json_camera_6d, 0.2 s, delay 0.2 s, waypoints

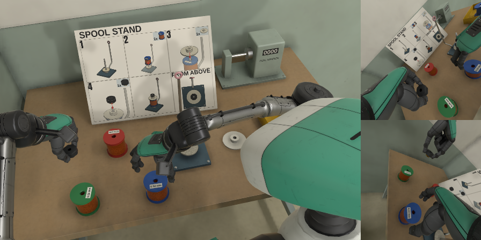R -65 130 840, 5 70 72, -90 -28 34, 77, tips 15 0 125, 24 92 126, 6 92 126, -10 41 66, -22 39 59. L -260 72 794, 6 69 72, -19 72 -67, 15, tips 14 -26 124, 15 -66 125, 6 -45 62, -10 -43 56, -22 -42 51. Base. Camera 795, -5 -69 -72
{"right": {"position": [-0.065, 0.130, 0.840], "rotation": [-0.438, 0.659, -0.611, -0.898, -0.283, 0.338], "gripper": 0.077, "thumb": [0.015, 0.000, 0.125], "index": [0.024, 0.092, 0.126], "middle": [0.006, 0.092, 0.126], "ring": [-0.010, 0.041, 0.066], "little": [-0.022, 0.039, 0.059]}, "left": {"position": [-0.260, 0.072, 0.794], "rotation": [0.981, 0.098, -0.171, -0.188, 0.719, -0.669], "gripper": 0.015, "thumb": [0.014, -0.026, 0.124], "index": [0.015, -0.066, 0.125], "middle": [0.006, -0.045, 0.062], "ring": [-0.010, -0.043, 0.056], "little": [-0.022, -0.042, 0.051]}, "base": [0.000, 0.000, 0.000]}

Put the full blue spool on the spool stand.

{"right": {"position": [-0.063, 0.146, 0.857], "rotation": [-0.451, 0.658, -0.603, -0.891, -0.293, 0.346], "gripper": 0.069, "thumb": [0.015, 0.004, 0.125], "index": [0.024, 0.090, 0.126], "middle": [0.006, 0.092, 0.126], "ring": [-0.010, 0.040, 0.066], "little": [-0.021, 0.040, 0.060]}, "left": {"position": [-0.260, 0.072, 0.794], "rotation": [0.981, 0.098, -0.170, -0.188, 0.719, -0.669], "gripper": 0.000, "thumb": [0.016, -0.040, 0.121], "index": [0.017, -0.053, 0.121], "middle": [0.006, -0.045, 0.062], "ring": [-0.010, -0.042, 0.056], "little": [-0.021, -0.041, 0.051]}, "base": [0.000, 0.000, 0.000]}
